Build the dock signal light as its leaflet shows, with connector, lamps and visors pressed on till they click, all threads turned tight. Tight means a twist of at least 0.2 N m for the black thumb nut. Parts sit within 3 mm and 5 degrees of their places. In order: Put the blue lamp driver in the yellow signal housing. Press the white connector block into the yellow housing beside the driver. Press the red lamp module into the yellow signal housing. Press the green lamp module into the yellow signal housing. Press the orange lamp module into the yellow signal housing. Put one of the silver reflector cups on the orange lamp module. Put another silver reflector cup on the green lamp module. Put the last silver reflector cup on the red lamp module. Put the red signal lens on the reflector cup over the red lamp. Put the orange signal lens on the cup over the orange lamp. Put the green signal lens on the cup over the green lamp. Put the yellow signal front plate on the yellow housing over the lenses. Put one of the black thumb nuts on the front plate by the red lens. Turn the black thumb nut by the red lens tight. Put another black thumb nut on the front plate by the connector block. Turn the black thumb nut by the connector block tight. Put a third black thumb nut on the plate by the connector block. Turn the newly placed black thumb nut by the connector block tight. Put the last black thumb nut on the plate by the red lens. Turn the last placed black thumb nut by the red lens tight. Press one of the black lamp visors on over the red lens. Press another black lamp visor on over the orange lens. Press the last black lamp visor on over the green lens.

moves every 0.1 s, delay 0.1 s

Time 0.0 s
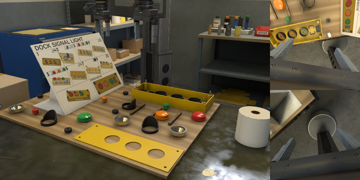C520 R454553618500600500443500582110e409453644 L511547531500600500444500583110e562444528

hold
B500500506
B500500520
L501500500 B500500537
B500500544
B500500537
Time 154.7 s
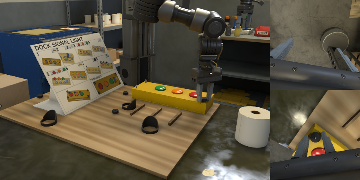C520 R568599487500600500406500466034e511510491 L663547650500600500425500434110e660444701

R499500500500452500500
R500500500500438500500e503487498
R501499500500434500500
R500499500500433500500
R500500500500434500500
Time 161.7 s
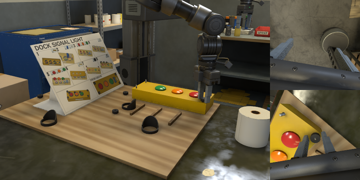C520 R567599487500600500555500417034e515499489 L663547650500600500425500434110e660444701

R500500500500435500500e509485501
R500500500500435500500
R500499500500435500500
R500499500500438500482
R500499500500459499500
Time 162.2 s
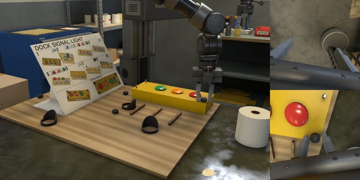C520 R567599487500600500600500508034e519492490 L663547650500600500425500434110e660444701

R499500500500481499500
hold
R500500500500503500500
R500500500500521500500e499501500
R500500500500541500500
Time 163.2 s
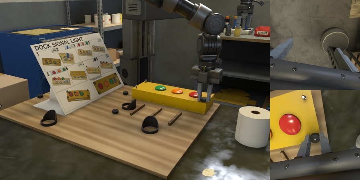C520 R568599487500600500574500432024e515498489 L663547650500600500425500434110e660444701

R499500500500554500500
R499500500500546500500
R499500501500536500500
R499500501500531500500
R499500501500529500500
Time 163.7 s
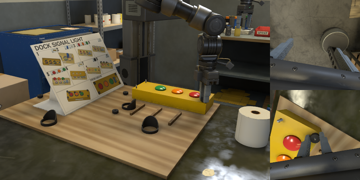C520 R568599487500600500510500401024e514502489 L663547650500600500425500434110e660444701

R499500501500529500500
R499500501500529500500
R499500501500529500500
R499500501500529500500
R499500502500529500500e499503501
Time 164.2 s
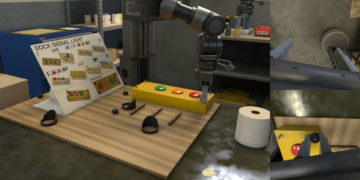C520 R568599487500600500463500407024e512505490 L663547650500600500425500434110e660444701

R499500502501528500500
R499500502501522500500
R499500502501516500500
R500499501500495500500
hold
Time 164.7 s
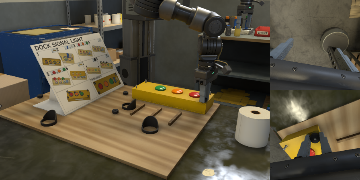C520 R568599487500600500439500421024e512506490 L663548650500600500425500434110e660444701

hold
R500499500500499500490
hold
R500499500500501500500
R500499500500505500500
R500499500500507500511
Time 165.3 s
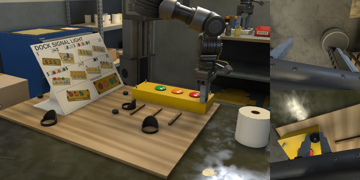C520 R567599487500600500443500418023e512506490 L663547650500600500425500434110e660444701

hold
hold
hold
hold
hold
R500488500e500490498
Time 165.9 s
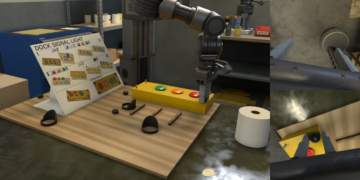C520 R568599487500600500440500420034e512506490 L663547650500600500425500434110e660444701

R502477501500500500512e501477496
R508475502e507477498
R514483503e513486502
R512492503e512495503
R506497500
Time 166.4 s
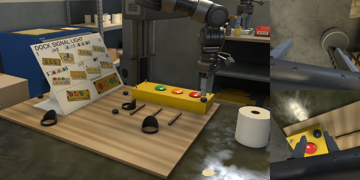C520 R571591488500600500440500420046e516499490 L663547650500600500425500434110e661444701

hold
hold
hold
hold
hold
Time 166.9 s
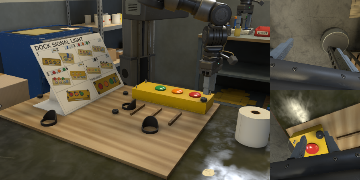C520 R572590488500600500439500420046e516499490 L663547650500600500425500434110e660444701

hold
B500500494
B500500483
B500500469
R498501499 L499499498 B500500456
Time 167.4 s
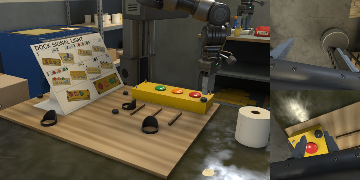C520 R568590487500600500437500422046e510499490 L664548646500600500423500437110e663444695

B500500445
R498501499 L499499498 B500500437
B500500429
R499499500500501500500 L500500499 B500500424
B500500420
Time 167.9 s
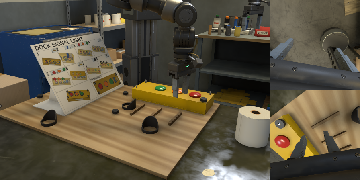C520 R534591480500600500422500438046e477499497 L663547615500600500411500455110e673443661

R499500500 B500500419
B500500419
B500500422
B500500428
B500500435
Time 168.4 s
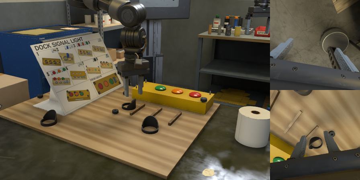C520 R490591483500600500407500463046e440499516 L651547576500600500402500482110e675443618

B500500443
B500500454
R501499500 L501500501 B500500465
B500500478
R502499500 L501500502
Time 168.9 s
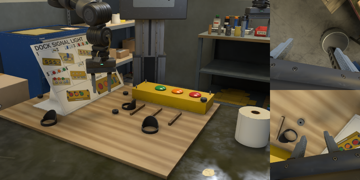C520 R464591491500600500402500480046e423499530 L639547555500600500400500499110e670443595

R503499500500499500500
L502500502
R501500500
hold
hold
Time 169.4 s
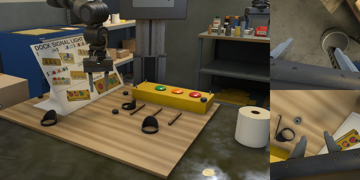C520 R464590492500600500402500479046e423499530 L640547555500600500400500500110e671444595

hold
hold
L500500500
hold
hold
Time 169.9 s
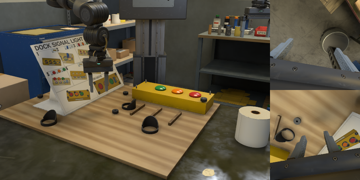C520 R464591492500600500402500479046e423499530 L639547555500600500400500500110e670444595

R489498494500494500500
R477495486500486500500
R460491476500477500500
R449490471500470500500
R438488467500465500500
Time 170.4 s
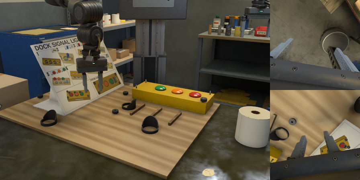C520 R454589486500600500409500460046e420495531 L639547555500600500400500500110e670444595

R434488468500462500500
R433489471499461500500
R431491477499461500500e504491497
R428493484499460500500e504498498
R428495492500459501500e506505498
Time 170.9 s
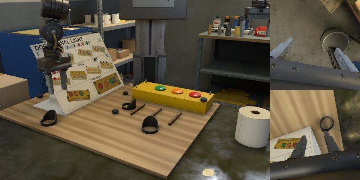C520 R422584473501600500449501414046e421491530 L639547555500600500400500500110e671443595

R430498502500457501500e495508503
R436500513499456501500e480506509
R441505531499456500500e454499523
R448509546500457500500e438493535
R459513559500459500500e425489548
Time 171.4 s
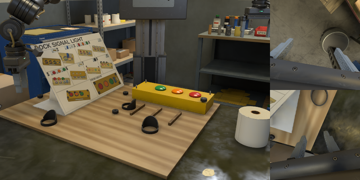C520 R391584479501600500518500402046e407492537 L639547554500600500400500500110e671443595

R471513564500462500500
R488512568499464500500
R503515572500464500500
R516515569500466500500e458501554
R522514562501469500500
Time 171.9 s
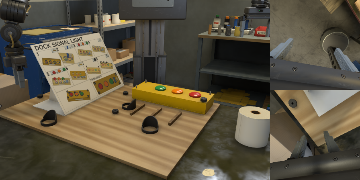C520 R382591511500600500572500431046e379488565 L639547555500600500400500500110e670444595

R521511548500476499500
R517508535500483499500
R510504518
R504502507501497500500
hold
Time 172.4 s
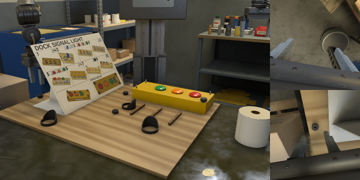C520 R390595529500600499590500456046e373489576 L639547555500600500400500500110e670444595

hold
hold
R500503499500493500500
R501507499500487500500
R501517499500486500500
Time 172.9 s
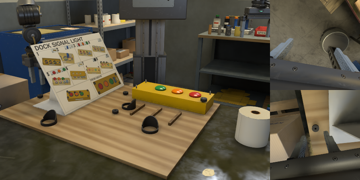C520 R390595529500600500592500461046e374489574 L639547555500600500400500500110e670444595

R500526499500490500500
R500532500500494500500e505521494
R500531500e505522495
R500525501
R500517499
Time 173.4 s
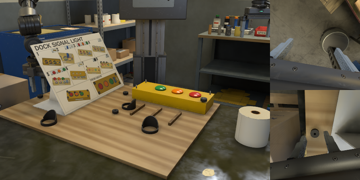C520 R390608529500600501596500473046e376497571 L639547555500600500400500500110e670444595

R500509500
hold
hold
R500500500500500500470
hold
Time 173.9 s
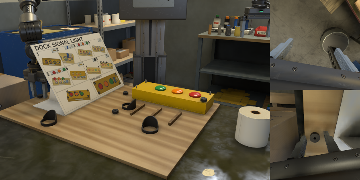C520 R390611528500600500596500473046e377499570 L639547555500600500400500500110e670444595

R500500500
hold
hold
hold
hold
R500500500500500500490
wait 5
R500486501500497500500
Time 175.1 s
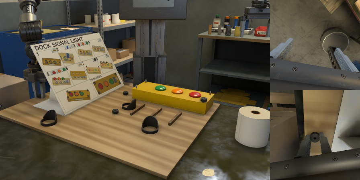C520 R390612528500600500596500473024e377499570 L639547555500600500400500500110e670444595

R499471503500493500500
R499454506500484500500
R499444509500476500500
R501436510500470499500
R503433509501468499500
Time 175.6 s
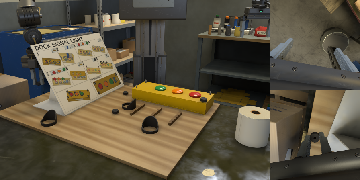C520 R390590531500600499600500502024e371489580 L639547555500600500400500500110e670444595

R508431507501469500500
R513431504501471500500e498474509
R520430501501474500500e501468502
R526432498501476500500e506460494
R534436496501477500500e511456487
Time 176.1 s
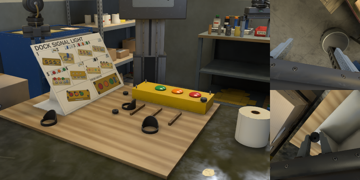C520 R397558533500600499589500546024e370475585 L639547555500600500400500500110e670444595

R540442495501476500500e517451482
R547457496501475500500e520456478
R554470496500473500500e523463474
R561487497500472500500
R565501498500471500500
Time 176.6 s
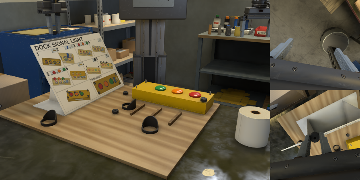C520 R419538531499600499561501579024e379456574 L639547555500600500400500500110e670443595

R568513499501468499500
R569521499501466499500
R568527498501465499500e547500447
R567533498500464499500e551510446
R564537497500463499500e552519449
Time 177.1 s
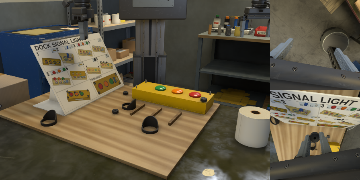C520 R451548530499600500510500599024e400454549 L639547555500600500400500500110e670443595

R563541498500463499500
R561544497500463499500
R558545497500465499500
R557547497500465499500
R555547498500467499500e560536475
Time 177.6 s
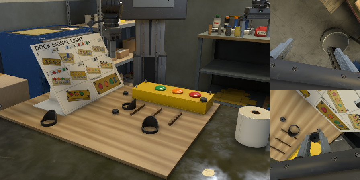C520 R480569528499600501452499588024e427469529 L639547555500600500400500500110e670443595

R551546498499469499500
R546544498499472499500
R537536498500478499500
R526526499500485499500
R513513500500492500500
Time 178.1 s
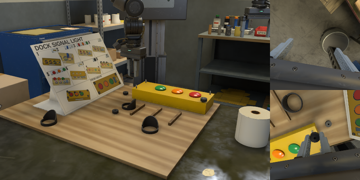C520 R500588527500600501420500560024e449484523 L639547555500600500400500500110e670444596

hold
R500500500
hold
hold
R500505500
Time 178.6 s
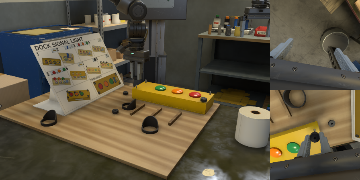C520 R501589527500600500419500558024e451485522 L639547555500600500400500500110e670444596

R501509500
R501512500
R500512500
R500513500
R500513500
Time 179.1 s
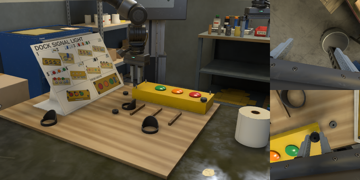C520 R501594527500600501419499558024e452489522 L639547555500600500400500500110e670444596

R500513500499500500500
R499514501
R499514501
hold
hold
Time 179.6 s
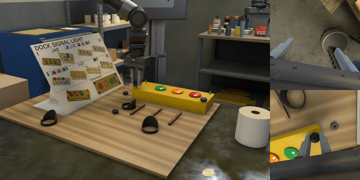C520 R501596527499600499419500558023e452491522 L639547555500600500400500500110e670444595

hold
hold
R500496499
R500487499
R500479499
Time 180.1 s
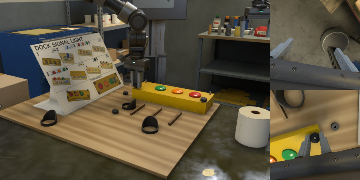C520 R501597527500600500419500558023e452491522 L639547555500600500400500500110e670444596

R499479500
R500487501
R500495500
hold
hold
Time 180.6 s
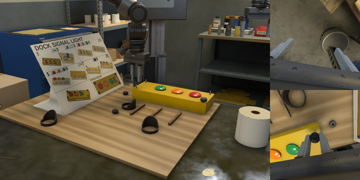C520 R501591527500600500419500558023e452487522 L639547555500600500400500500110e670444596

hold
R500500501495500504500
R500502501490500507500
R501505500490500506500
R500509499
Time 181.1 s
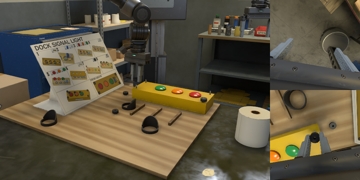C520 R501592527494599490419500558023e458487522 L639547555500600500400500500110e670444596

R499512500498500501500
R499514500
R499514500
R500514500
R500511500
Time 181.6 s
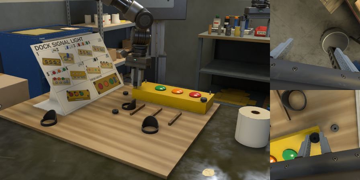C520 R501598527493599489419501558023e460492522 L639547555500600500400500500110e670444596

hold
hold
hold
R499500500
hold
hold
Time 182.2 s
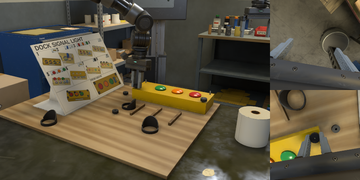C520 R501599527493599489419501558023e460493522 L639547555500600500400500500110e670444596

hold
R500500500500500500511
hold
hold
hold
R500500500
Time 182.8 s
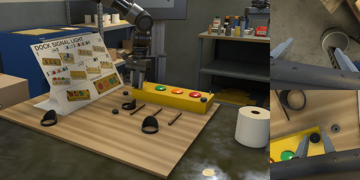C520 R501599527493599489419501558034e460493522 L639547555500600500400500500110e670444596

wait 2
R500500500502492499500
R500500500504482498500
R500499499507472497500
R500498500508468497500
R500498500507470498500
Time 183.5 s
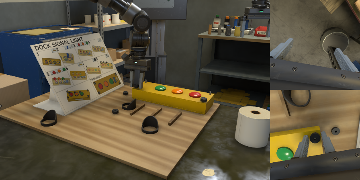C520 R501599527497600494407500536034e455492522 L639547555500600500400500500110e670444596

R500498500505476499500
R500499500503486499500
hold
hold
hold
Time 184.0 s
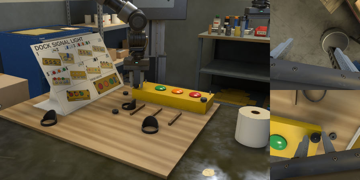C520 R501599527500600500400500508034e454490522 L639547555500600500400500500110e670444596

R499500500500500500482
hold
R500500500
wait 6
R500501500
hold
hold
R500501500500525500500
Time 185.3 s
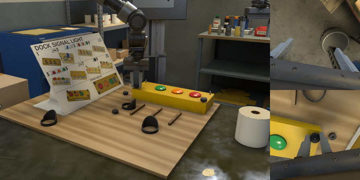C520 R501599527500600500400500508024e454490522 L639547555500600500400500500110e670444596

R500501500500549500500
R500501500500565500500
R500501500500566500500
R500501500500567500500e494514502
R500501500500566500500
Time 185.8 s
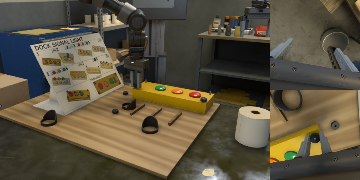C520 R501599527500600500439500579024e450496523 L639547555500600500400500500110e670444595

R500501500500567500500
R500501500500567499500
R500501500500567499500e494511502
R500501500500566500500
R500501500500567500500
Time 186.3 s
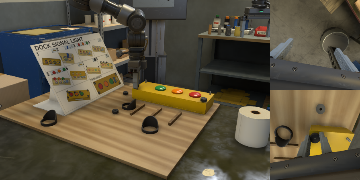C520 R501599527500600500543500590024e448502524 L639547555500600500400500500110e670444596

R500501500500567500500e496509502
R500501500500567500500e499501500
R500501500500567500500
R500501500500566500500e500501500
R500501500500566500500e500500500
